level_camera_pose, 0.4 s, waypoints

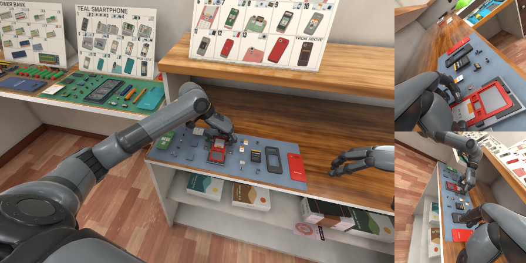R 372 363 187, 0 100 -1, -67 1 75, 96, tips 17 -13 122, 29 106 123, 6 107 125, -18 107 121. L 86 496 432, 0 100 0, -100 0 8, 18, tips 17 -21 108, 26 -69 109, 6 -44 68, -13 -42 60. Base. Camera 507, 0 71 70, 100 0 0
R593591297500600499433501575096t500500500i500500500m500500500r500500500 L521624358500600500400500508018t500500500i500500500m500500500r500500500 B500500500

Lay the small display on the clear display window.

L521624358500600500400500508023t500502500i500496501
